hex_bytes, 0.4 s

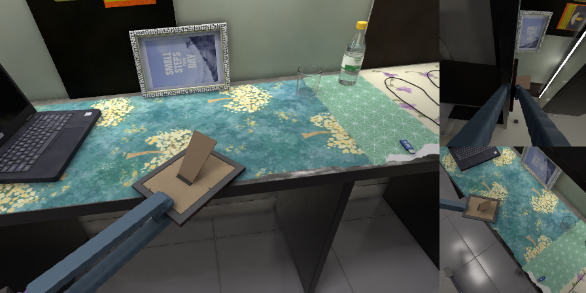R -152 473 378, 65 0 76, 1 -100 0, 13. Camera 481, -3 63 78, 100 5 0

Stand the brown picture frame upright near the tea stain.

8029B385F8DF792823FFF
